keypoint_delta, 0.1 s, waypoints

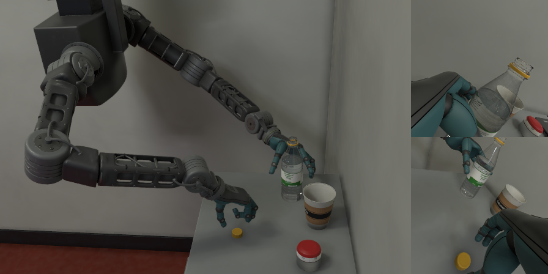R 17 851 993, 0 100 0, 95 0 33, 53, tips 15 13 124, 24 81 126, 6 82 125, -10 40 66. L 200 816 1161, -12 42 -90, -99 1 14, 96, tips 15 12 123, 21 -106 124, 4 -106 125, -13 -107 122. Camera 914, -4 50 86, 100 8 0

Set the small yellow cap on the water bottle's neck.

R502512504511501504489501496t500507500i500495500m500496500r500500499 L500498500501504500501504501
